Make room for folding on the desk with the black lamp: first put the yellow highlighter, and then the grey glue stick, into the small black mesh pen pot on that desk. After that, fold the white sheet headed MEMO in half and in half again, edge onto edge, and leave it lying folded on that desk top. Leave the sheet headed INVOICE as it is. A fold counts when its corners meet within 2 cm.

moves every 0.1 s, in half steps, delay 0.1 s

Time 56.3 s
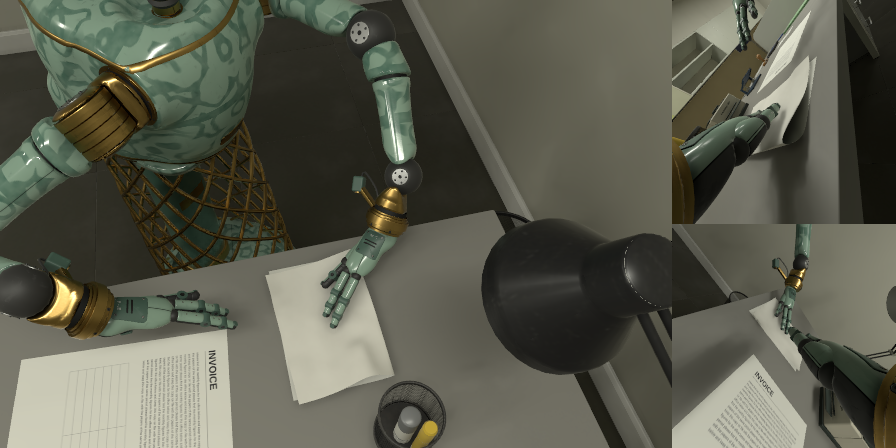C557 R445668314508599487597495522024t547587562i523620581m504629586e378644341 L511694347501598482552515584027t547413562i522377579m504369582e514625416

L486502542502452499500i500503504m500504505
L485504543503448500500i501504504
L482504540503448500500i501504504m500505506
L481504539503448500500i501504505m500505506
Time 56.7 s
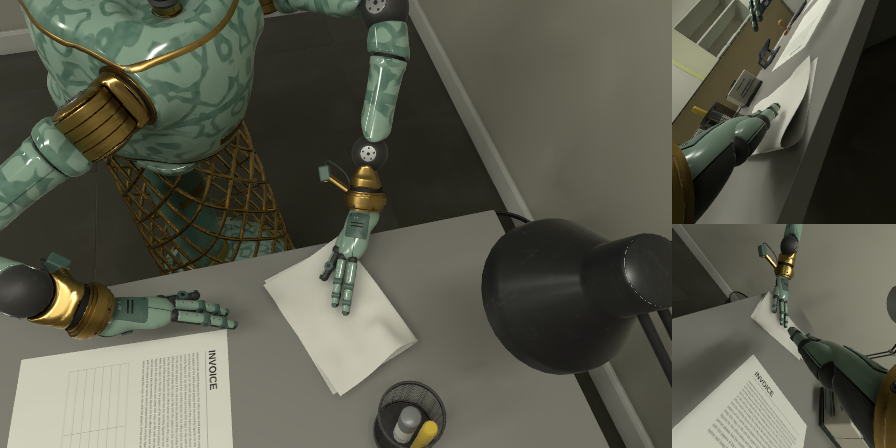C557 R445668314508599487597495522024t547587562i523620581m504629586e378644341 L508694355508598483519515597026t547413562i522378579m504369583e519619424

L480504534504446499500m500505506
L481504531504446499500m499505506e493508488
L483504527503446500500i500504505m499506506
L483504525503446500500m499505505
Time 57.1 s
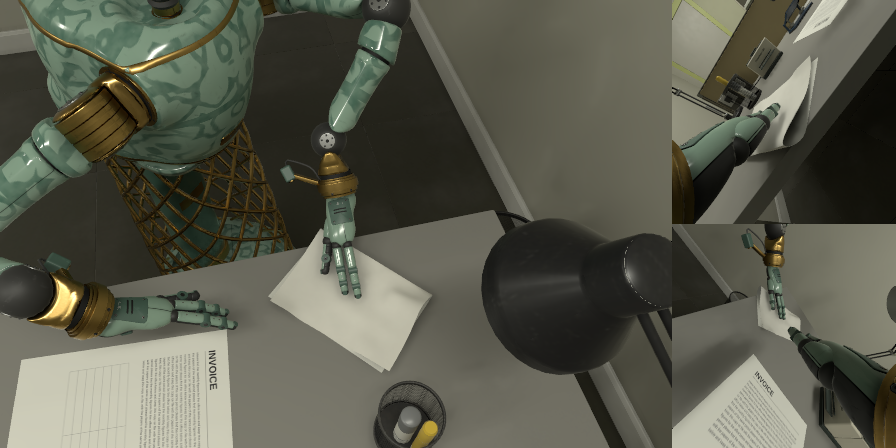C557 R445668314508599487597495522024t547587562i523620581m504629586e378645341 L504694361514598487480516597026t547413562i523378580m504370584e520620426

L484504519506446501500i500504504m499505506
L486506515506446501500i500504504m499505506
L488506511504446502500e473522460
L490506510504446502500m499506506e473528463
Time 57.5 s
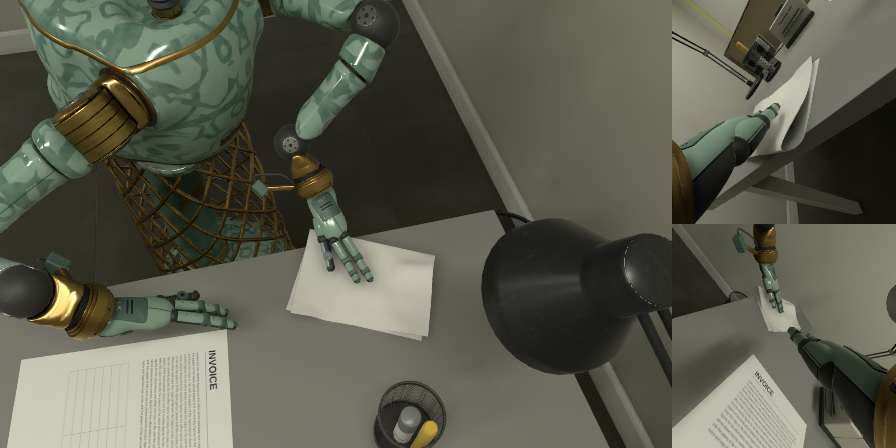C557 R445668314508599487597495522024t547587562i523620581m504629586e378645340 L501694364518598493444516581025t547413562i523379581m504370585e516622419

L493506508504446502500
L495506504502446503500
L497506502502452503500
L500506503502458503500
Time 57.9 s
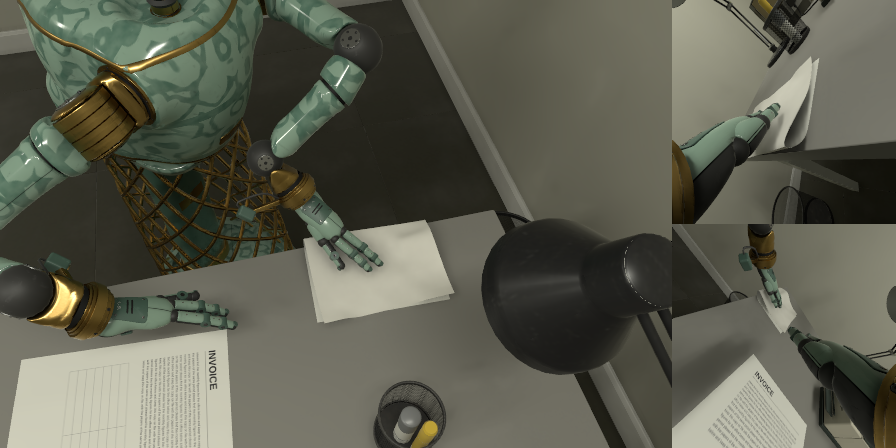C557 R445668314508599487597495522024t547587562i523620581m504629586e378644341 L500694364519598500417516554025t547413562i523380581m504371585e510627412

L500506503504466505500m498505505
L500504503504476505500i499504503
L500486503502486503500
L501462504
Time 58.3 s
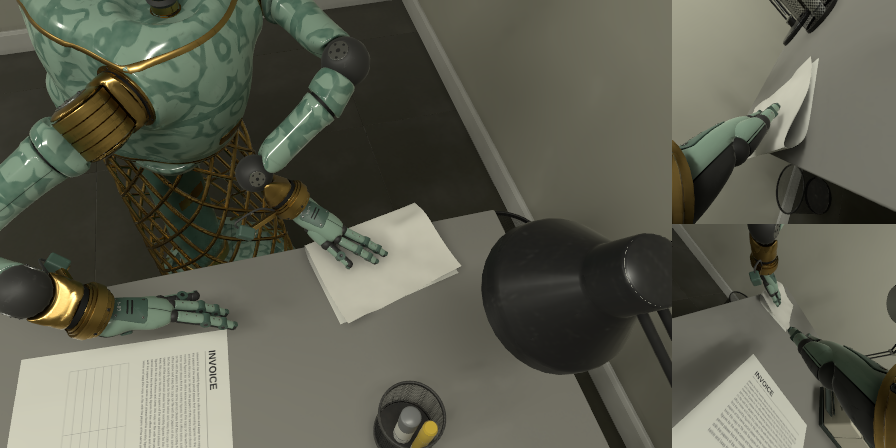C557 R445668314508599487597495522024t547587562i523620581m504629586e378644341 L500693364518598505408516535024t547413562i522381582m504372586e505630408

L502438506500502503500i500499500m500501501
L507424510498506501500i500497498m501497497
L527440520493520498500i500497498m501496496
L552470537488536494500e559470571
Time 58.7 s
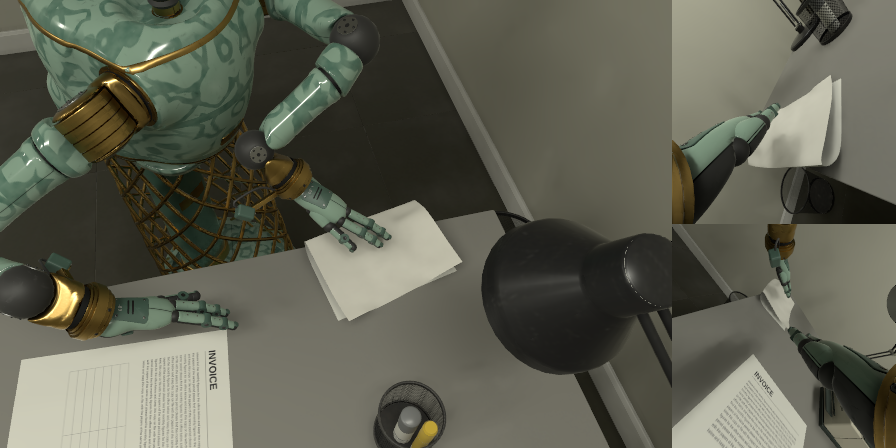C557 R445668314508599487597495522024t547587562i523620581m504629586e378644341 L502680365518598503409515538023t547413562i522381583m503374588e508622410

L573488548482548493500i500499499e572478606
L584494557480556493500e573484640
L586494561480560493500e557494669
R500500503 L586496561480560490500
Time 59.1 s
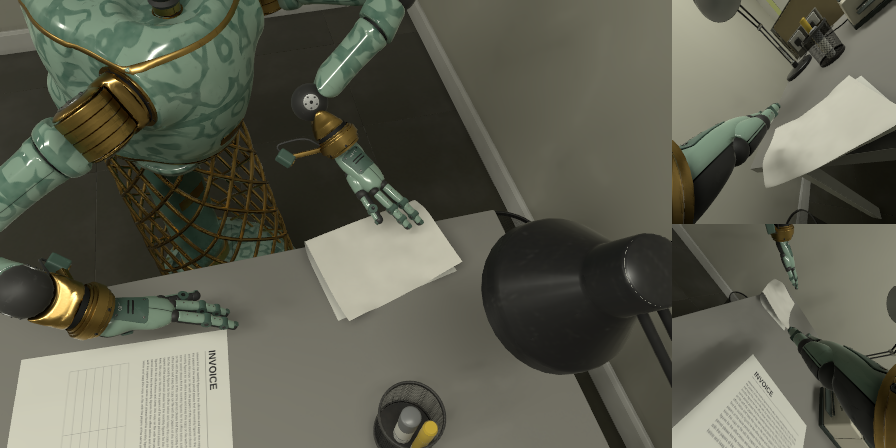C557 R446668314508599487597495522024t547587562i523620581m504629586e378644341 L518677375520596482430526566025t547413562i522379581m503372586e523616433

R514502509502498499500 L567500558472548478500
R534506520 L542506554461530467500
R561514532502496496500 L505518541459506458500
R581518543504494495500 L474524526458482456500e492610506
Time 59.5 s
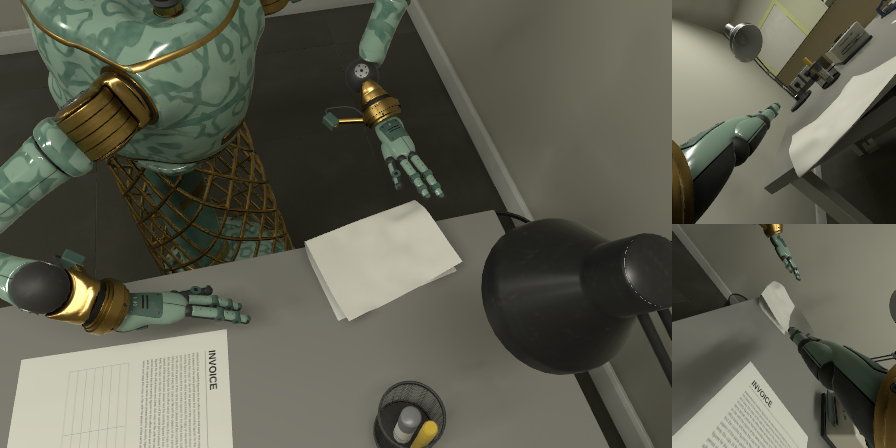C557 R451669317509599488597494523024t547587562i523620581m504629586e379644339 L531678386528584454460554574025t547413562i522379581m503372586e526624468

R591518547505494494500 L453520510455468459500e491622454
R594520550505494494500 L444520504454462461500e475634429
R595520552504492492500 L444520504458462466500e454630430
R593518553504492492500 L449520505462464471500e435616448
